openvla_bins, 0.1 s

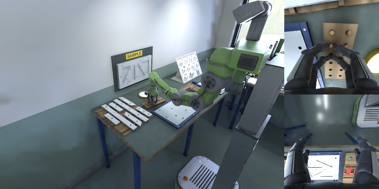R 914 -87 1472, 0 86 51, -73 35 -59, 126, tips 18 -74 147, 18 74 147, -18 74 147, -18 -74 147. L 93 74 1384, 0 86 51, -59 -41 69, 6, tips 18 9 147, 18 -13 147, -18 -6 146, -18 6 146. Base. Camera 809, 0 -86 -51

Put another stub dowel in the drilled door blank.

128 128 128 128 128 128 255 128 128 128 128 128 128 128 128 128 128 128 128 129 124 125 128 128 128 0 128 128 128 128 128 128 128 128 128 128 128 128 128 128 128
